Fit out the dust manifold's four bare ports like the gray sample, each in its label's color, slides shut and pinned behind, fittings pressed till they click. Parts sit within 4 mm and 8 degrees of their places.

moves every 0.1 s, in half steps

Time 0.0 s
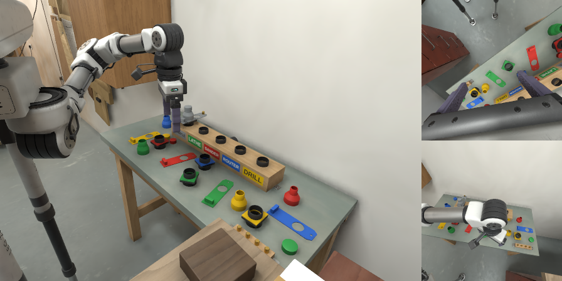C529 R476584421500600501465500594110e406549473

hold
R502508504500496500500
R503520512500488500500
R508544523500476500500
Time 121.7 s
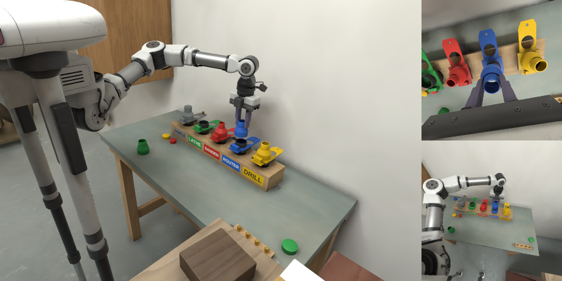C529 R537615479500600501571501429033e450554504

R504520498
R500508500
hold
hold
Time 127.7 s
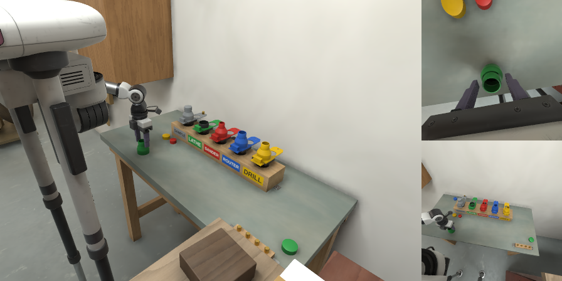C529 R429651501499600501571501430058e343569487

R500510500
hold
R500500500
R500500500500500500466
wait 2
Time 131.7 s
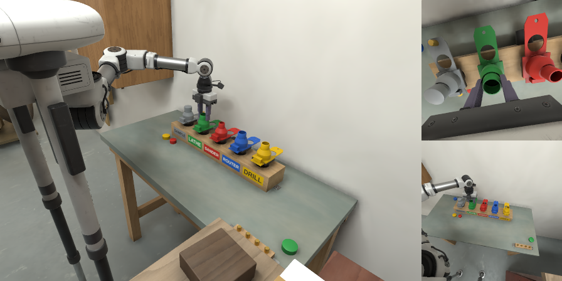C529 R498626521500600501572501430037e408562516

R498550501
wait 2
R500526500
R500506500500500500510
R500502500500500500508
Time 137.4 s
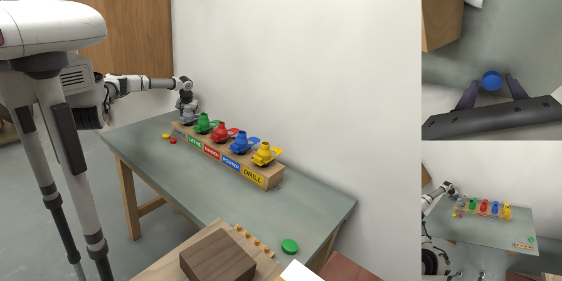C529 R474660587504598521403499524054e403588518

hold
hold
hold
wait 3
R500488500
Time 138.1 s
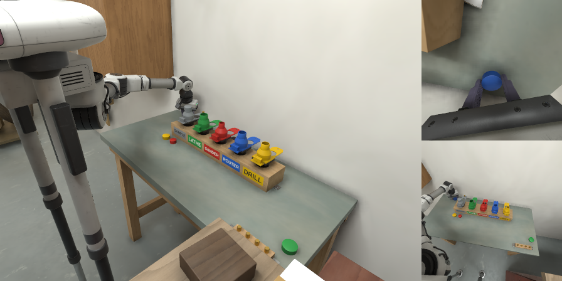C529 R474660587504598521403499524040e403588518

R499472498
R502450495
R506432489
R518418468
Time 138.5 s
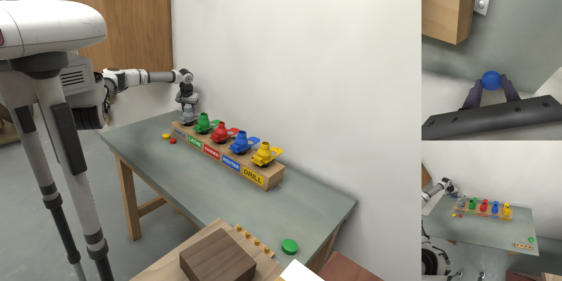C529 R475648585504598521403499524040e401583518

R532414446
R550416416
R561416398
R567416386e512458497
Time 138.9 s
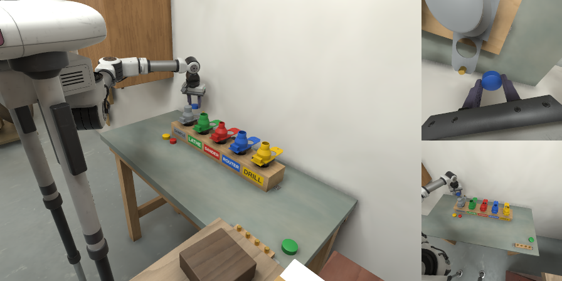C529 R486629567504598522403499524040e400572517

R569416381e525458497
R569418381
R570420383
R571436382
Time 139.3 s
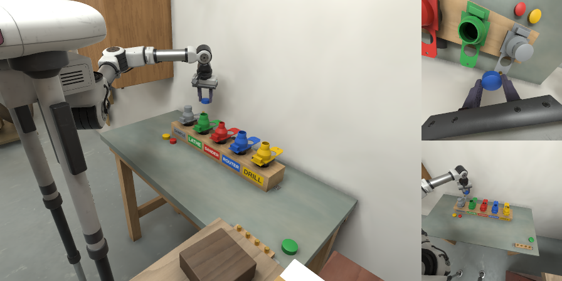C529 R501612542504598522403499524040e407562516

R571456382
R570482383
R570502383
R568514383
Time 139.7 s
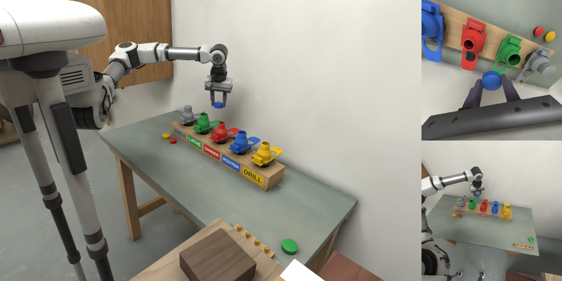C529 R516609516504598521403499524040e421557514

R568514383
R570514383
R569514385
R562514395
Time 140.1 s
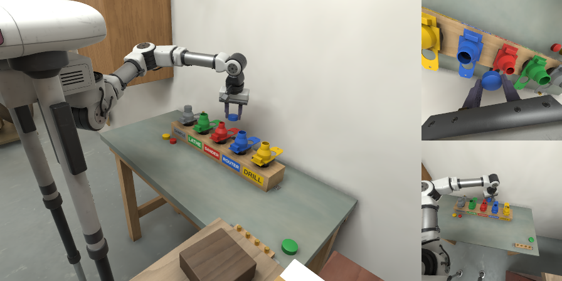C529 R530612491504598522403499524040e440556510

R552514411
R537512437
R523512463
R510508484
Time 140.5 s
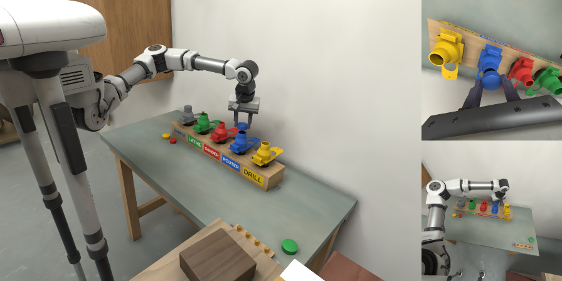C529 R537615479505598521403499524040e452557504

R504506494
hold
hold
hold
R499510503
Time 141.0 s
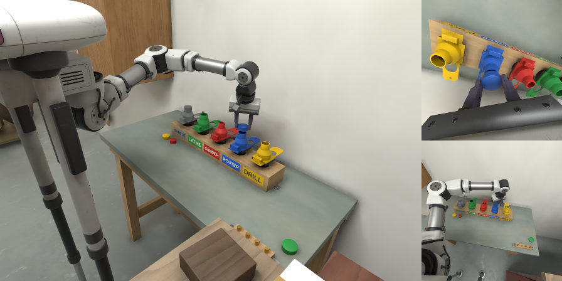C529 R538615479505598521403500524040e452557504

R500522500501500497500
R500526500
R500522500500500500500
R500522500
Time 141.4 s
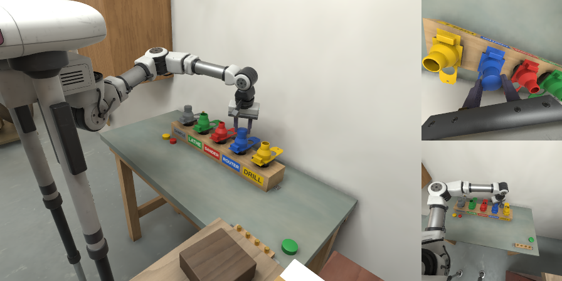C529 R538620479506597522403500524040e452559505

R500524500e503520503
R500524500
R501524502
R501530502
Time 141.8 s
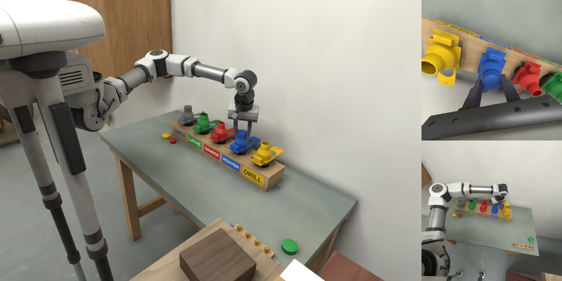C529 R538622479506597522403501524040e453561505

R501534502
hold
hold
R501518502498500501500
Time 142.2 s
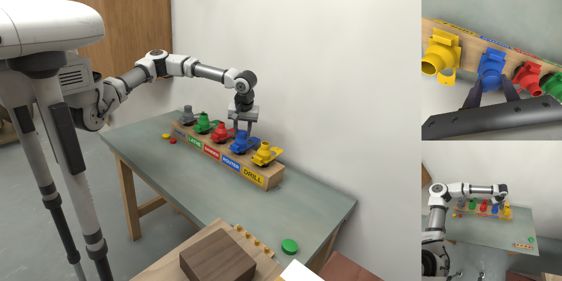C529 R538622479506597523403501524040e453562505

R498504501500500500500
R498498501
R498496501
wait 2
R500500500
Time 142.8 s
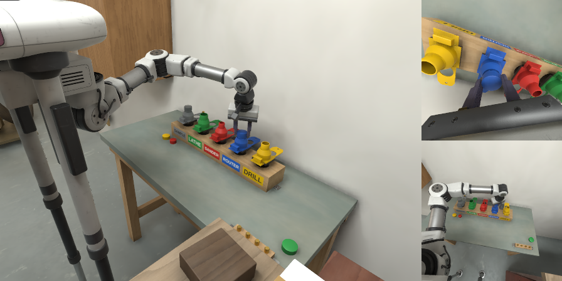C529 R538622479506597523403501524040e452561505

hold
hold
hold
R498500501500500500510
R498500501500500500508
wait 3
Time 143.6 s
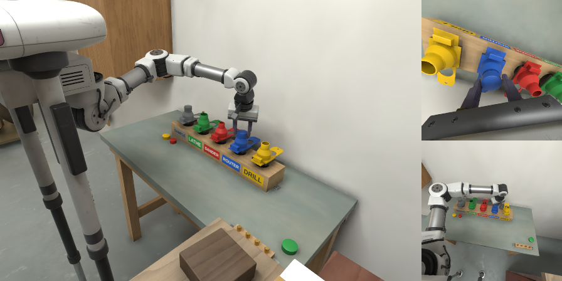C529 R537622479506597523403501524050e452561505

hold
hold
hold
R501482497500500500519
R503466492
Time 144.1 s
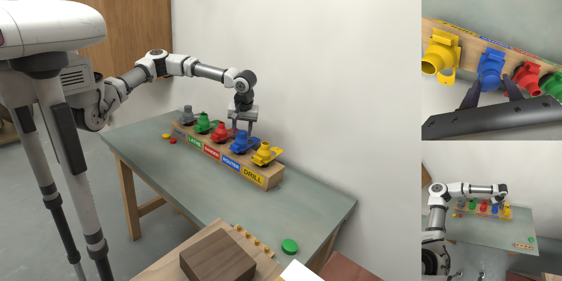C529 R537621479506597523403501524048e452560505

R508466470
R515478445496500502500
R523490415495500502500
R530496392494500501500
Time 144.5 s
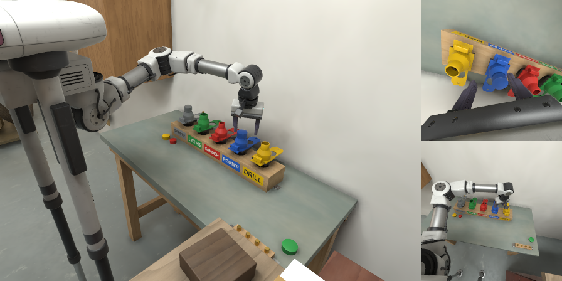C529 R540616468506598521403501524067e458558501

R531500376492500501500
R533500371492500501500
R535504370492500501500
R535508370492500501500
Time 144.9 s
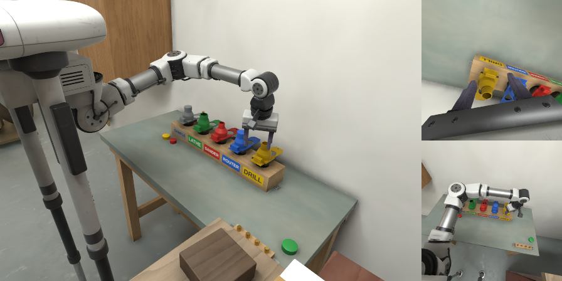C529 R548616441505599515403501524067e474559488

R534518368493500503500
R535530370492500501500
R535544370492500501500
R535552370492500501500
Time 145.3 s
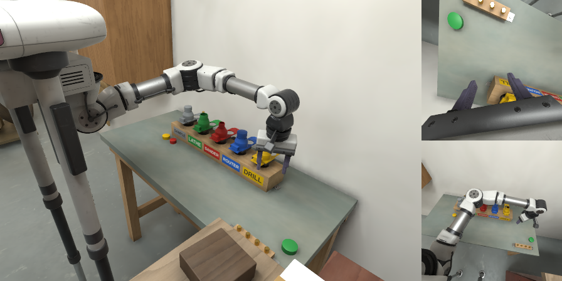C529 R555622412502600510403500524067e488564470

R535554370492500501500
R534554372491500500500
R532556382491500500500
R529556399494500501500
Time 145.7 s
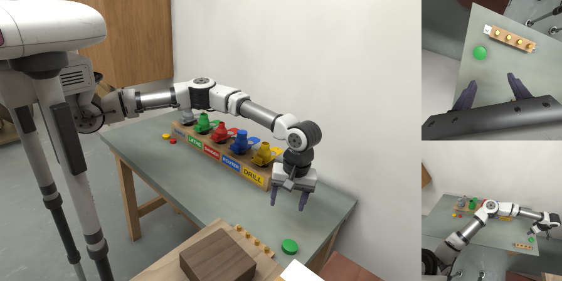C529 R562634385501600504403500523067e498572447

R521552429496500500500
R513546457
R508534483497500499500
R503520497497500499500
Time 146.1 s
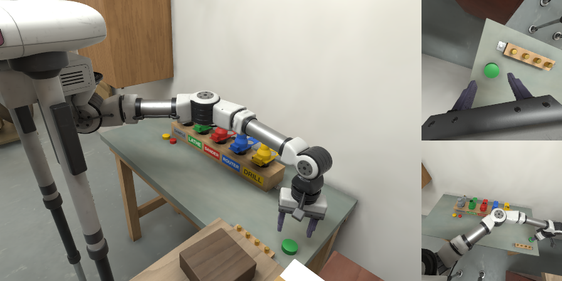C529 R565644374500600502403500523067e500578436

R501508502
hold
hold
R500508500
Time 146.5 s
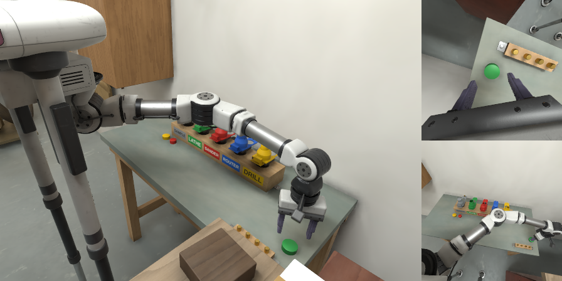C529 R565645374501600501403500523067e500579437

R501518502
R501536502
R500548500
R500554500
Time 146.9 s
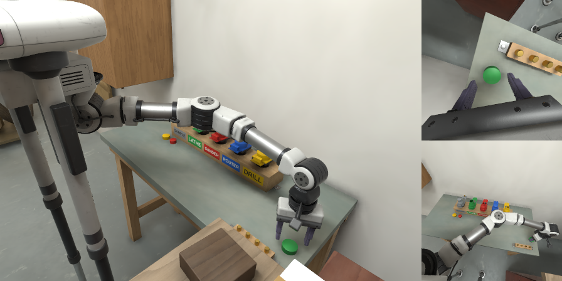C529 R565653374501600501403500523067e500582436

R500552500
R501540502
R500524500
R500510500
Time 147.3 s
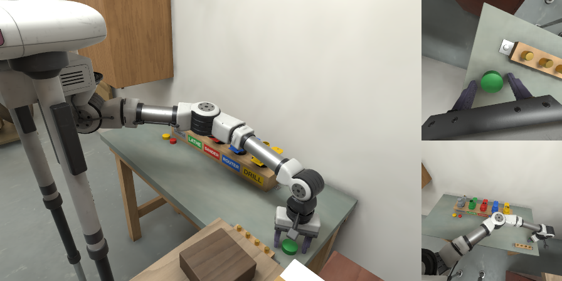C529 R565661374501600501403500523067e500587435

hold
hold
R500500500500500500466
hold
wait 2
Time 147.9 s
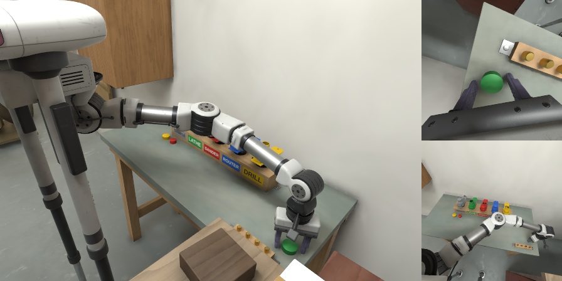C529 R565661374501600501403500523056e500587435

hold
hold
hold
hold
R495492513
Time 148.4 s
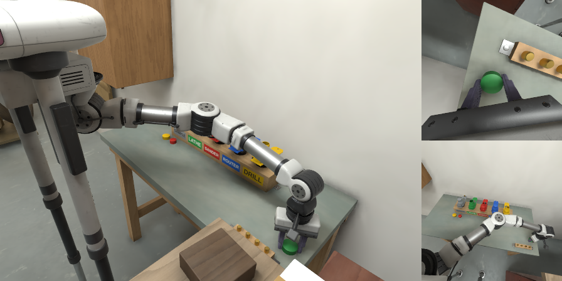C529 R565661375501600501403500524043e500587435

R485482531
R474466558
R460454582
R451448606
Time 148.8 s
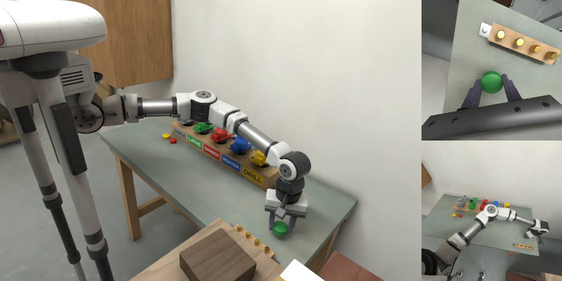C529 R559653389501600501403501524043e498582451

R445446620e454468626
R442444623e444470622
R440444624
R441444626
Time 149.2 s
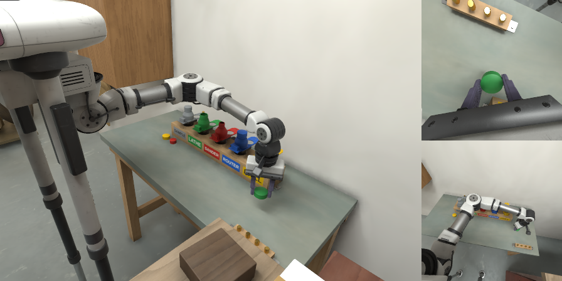C529 R546641415502600501403501523043e486575477

R441444626
R443444625
R442446623
R442448623
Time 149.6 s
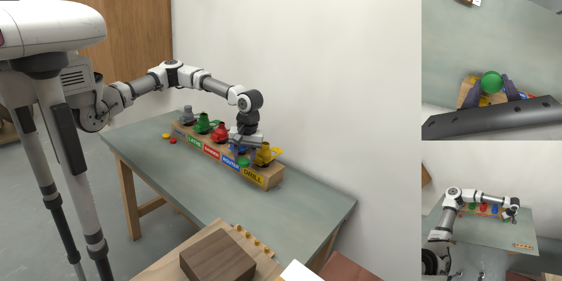C529 R534629441501600501403501523043e467568497

R443448625
R443452625
R442456623501500502500
R444458622
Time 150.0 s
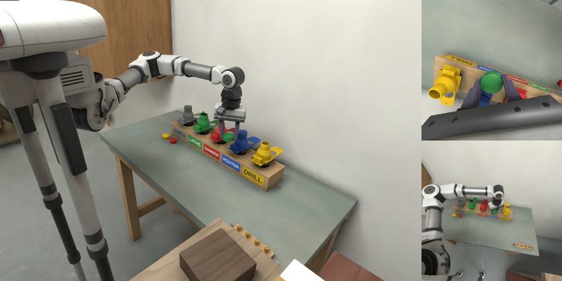C529 R522619468501600501403501523043e444563510

R444458622
R444464624
R444474624
R444490622
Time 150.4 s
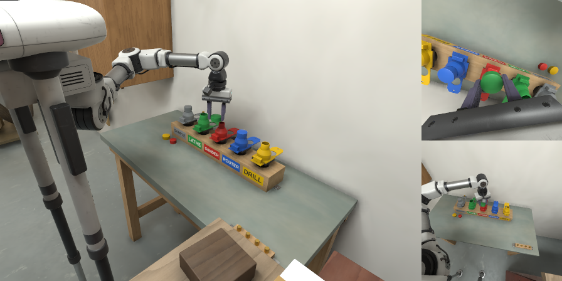C529 R509612495500600501403500523043e424562515

R445502620
R451510610
R457512594
R469512567
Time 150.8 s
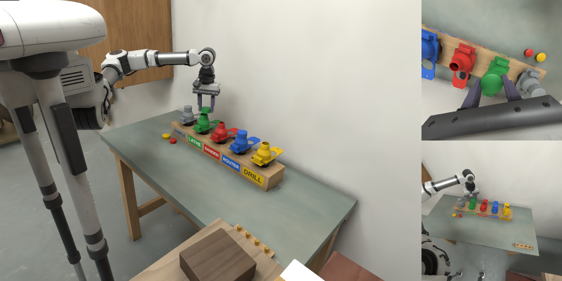C529 R499614517500600501403500523043e410565517

R481510541
R493508519
R498506505
hold
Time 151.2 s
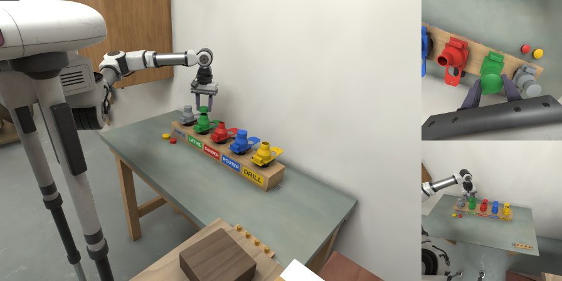C529 R497616520500600501403500523043e407566517

hold
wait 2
R502512499
R503524501
R501528502
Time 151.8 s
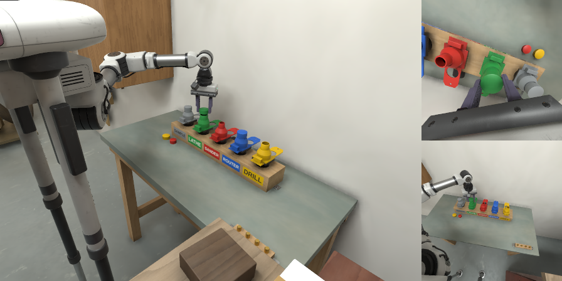C529 R498618520500600501403500523043e407567517

R500522500
R500522500
R500524500
R500526500
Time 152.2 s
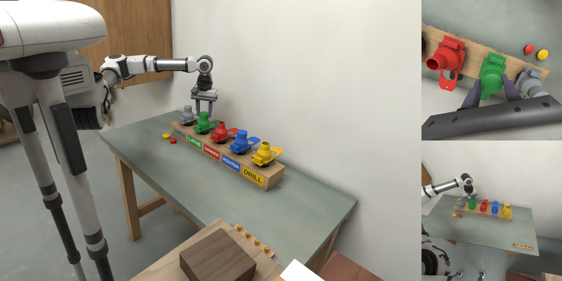C529 R498623520500600501403499523043e407569517

R500524500
R500530500
R502534499
hold
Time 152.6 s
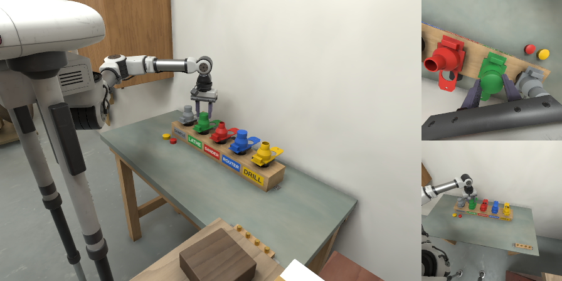C529 R497624520500600502403500523044e407570517

hold
hold
R501528502
R500526500
R500514500
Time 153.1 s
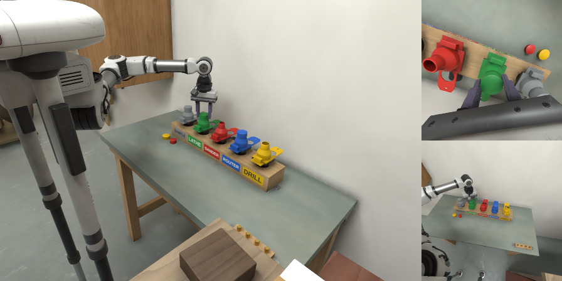C529 R497624520500600502403500523043e407570517

R500502500500500500500
R500498500
R500496500
hold
hold
R500500500
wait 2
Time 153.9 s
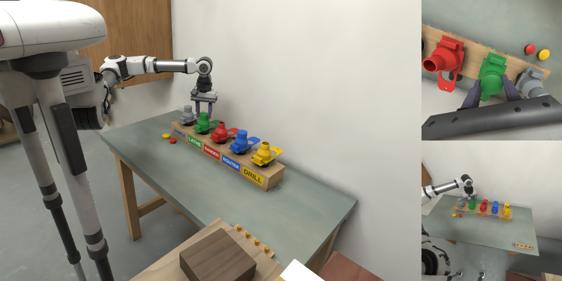C529 R497624520500600502403500523043e407570517

hold
R500500500500500500510
R500500500500500500508
hold
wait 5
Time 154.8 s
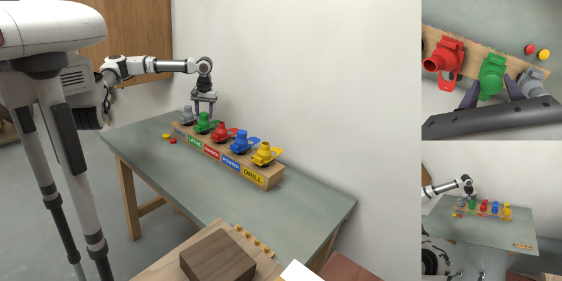C529 R497624520500600502403500523051e407570517

R500482500
R497462499
R486450502502500499500
R469450503506500499500
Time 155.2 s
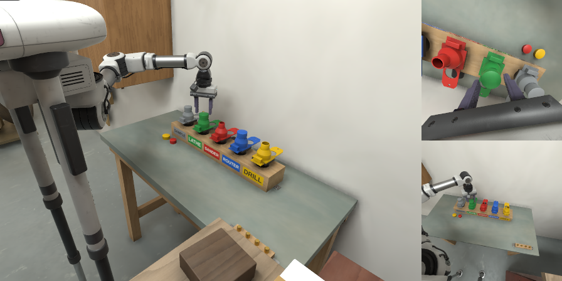C529 R496617520501600502403500523051e406566517

R443468506510500498500
R420496508512500497500
R402526512514498498500
R394550513514498498500
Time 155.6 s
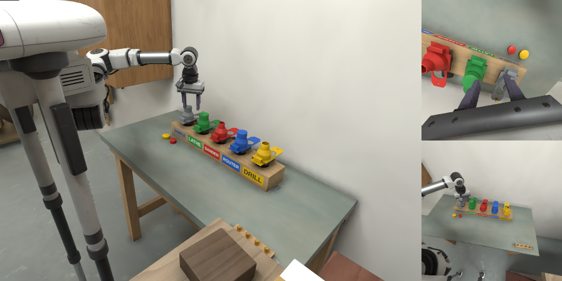C529 R480616522502599512403500523051e389564514

R402578512513500499500
R416596509512500497500
R442600507508500499500
R464592503504500500500
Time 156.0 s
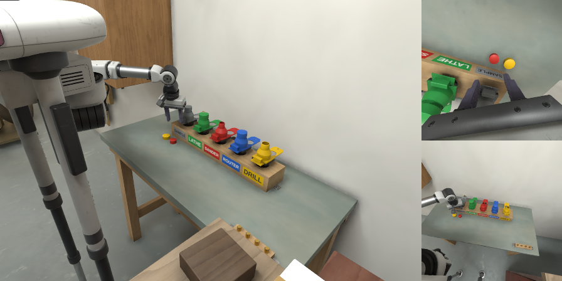C529 R463634525504598520403500523051e370573508

R483568501e482538495
R494542501
R500518500
hold
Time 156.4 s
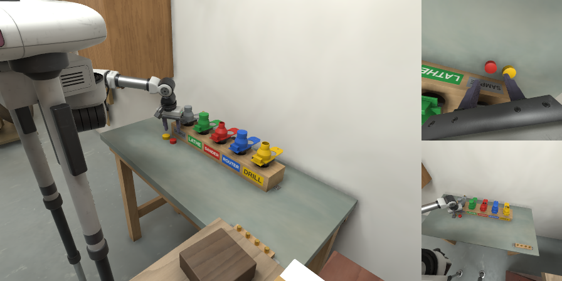C529 R460645525504598521403499523051e368578508

R500500500
R500500500
R500502500
R500508500
R500516500
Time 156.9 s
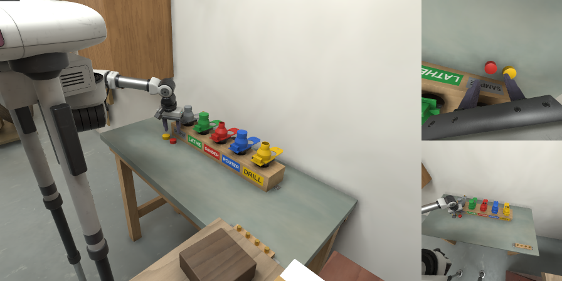C529 R460646525504598521403499523051e368579508

R502532499501500497500
R502546499
R500552500
R500550500
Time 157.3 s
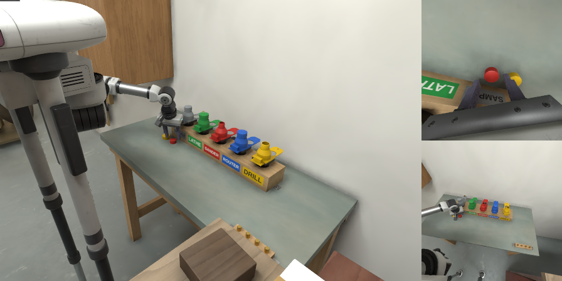C529 R460656525505598521403500523051e368583508

R500538500
R500522500
R500510500
hold
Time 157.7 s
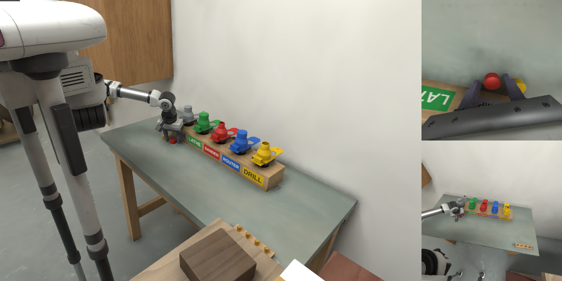C529 R460660525505598521403500523051e369586508

hold
R500500500500500500471
hold
hold
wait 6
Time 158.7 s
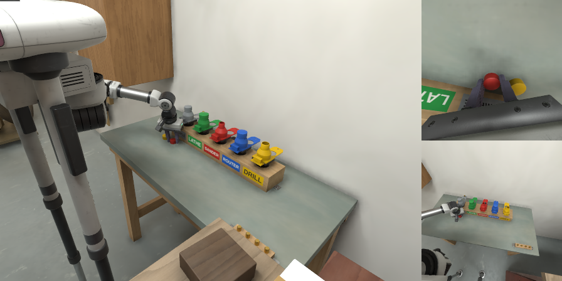C529 R460660525505598521403500523033e369586508

hold
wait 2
R500484500
R500464500e497486499
R500436500e497472499
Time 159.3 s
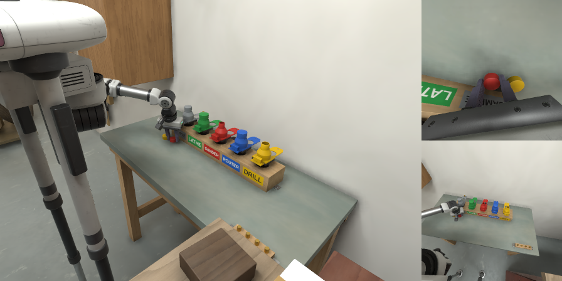C529 R461656525505598521403500523033e368584508

R502414499
R515400493
R531396486
R563394474e559448524
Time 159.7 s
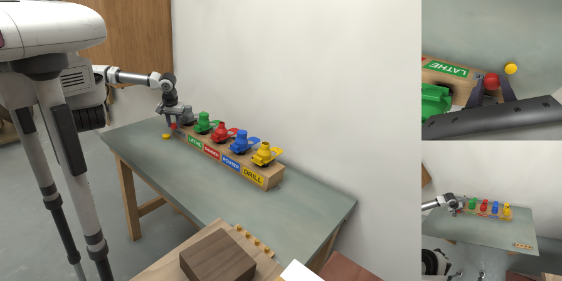C529 R464636523505598521403500523033e370574508

R591394463e594448532
R613396453501500502500e622442532
R625404446
R632428442
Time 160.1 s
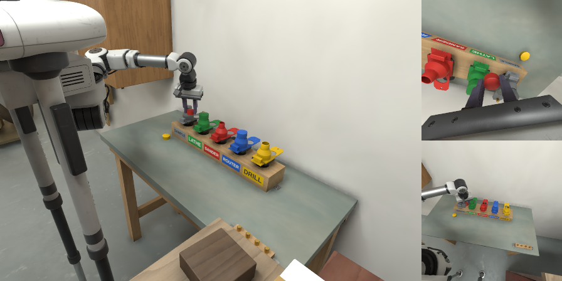C529 R487614514504598522403499523032e395561515

R631460445
R618494451
R599520457
R570530470
